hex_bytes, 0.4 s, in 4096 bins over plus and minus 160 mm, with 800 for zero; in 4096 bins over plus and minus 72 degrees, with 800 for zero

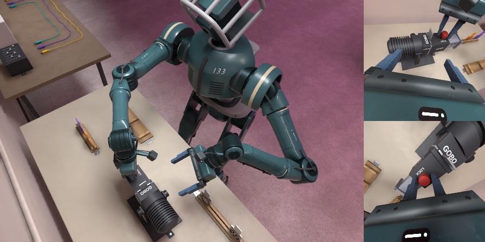R -174 826 403, 1 100 1, 13 1 -99, 34. L -11 787 367, -79 58 -19, -23 0 97, 109. Base. Camera 1008, 0 79 61, 100 0 0

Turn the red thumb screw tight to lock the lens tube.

7FE8007FE7FE80668AD75800800800800800800016800800800
